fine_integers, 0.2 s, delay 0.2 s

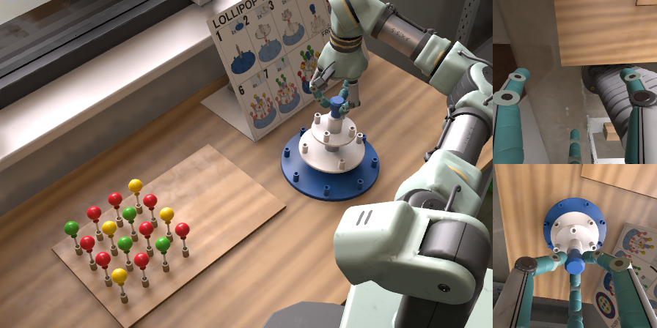R 228 -675 947, 0 0 -100, 70 -71 0, 27, tips 0 -22 146, 19 10 146, -18 11 145. L 414 180 1103, 0 0 -100, 0 -100 0, 142, tips 0 82 147, 71 -41 147, -71 -41 147. Base. Camera 87 349 1887, 21 -64 -74, -95 -31 0
22820,-67486,94682,29055,11857,-23,2744,0,-2228,14556,1919,1042,14598,-1792,1104,14519,41445,17983,110272,-31403,-5,33,14210,0,8201,14657,7110,-4105,14653,-7109,-4104,14653,0,0,0

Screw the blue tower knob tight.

22756,-67412,94614,29354,11141,-32,3611,0,-2595,14564,2302,1233,14613,-2154,1270,14534,41459,17988,110287,-31417,-7,32,14210,0,8202,14656,7110,-4105,14653,-7109,-4104,14653,3,8,1
